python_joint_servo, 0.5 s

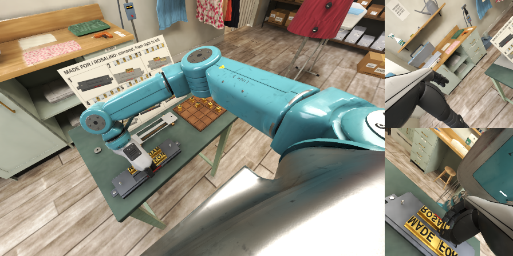R joints 89 10 -104 83 111 -90 -116, 377 -51 43, 12 -4 -99, -99 -13 -11, 13, tips 15 32 124, 24 59 126, 6 60 125. L joints 104 56 -51 94 75 -105 30, 504 352 420, 0 0 -100, -100 0 0, 96, tips 15 12 123, 21 -106 124, 4 -106 125. Torso joints 330. Base. Head -38 52. Camera 119 -46 519, 49 -38 -79, -61 -79 0
right.servo_j([1.551, 0.177, -1.807, 1.452, 1.944, -1.570, -2.017])
right.gripper.move(0.013)
right.move_thumb(0.015, 0.032, 0.124)
right.move_index(0.024, 0.059, 0.126)
right.move_middle(0.006, 0.060, 0.125)
left.servo_j([1.817, 0.983, -0.883, 1.638, 1.306, -1.834, 0.525])
left.gripper.move(0.096)
left.move_thumb(0.015, 0.012, 0.123)
left.move_index(0.021, -0.106, 0.124)
left.move_middle(0.004, -0.106, 0.125)
torso.move(0.330)
base.move(0.000, 0.000, 0.000)
head.move(-0.660, 0.906)

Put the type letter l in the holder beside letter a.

right.servo_j([1.515, 0.148, -1.798, 1.341, 1.992, -1.638, -2.094])
right.gripper.move(0.000)
right.move_thumb(0.016, 0.043, 0.121)
right.move_index(0.022, 0.051, 0.123)
right.move_middle(0.006, 0.056, 0.123)
left.servo_j([1.817, 0.984, -0.883, 1.639, 1.307, -1.834, 0.525])
head.move(-0.658, 0.905)
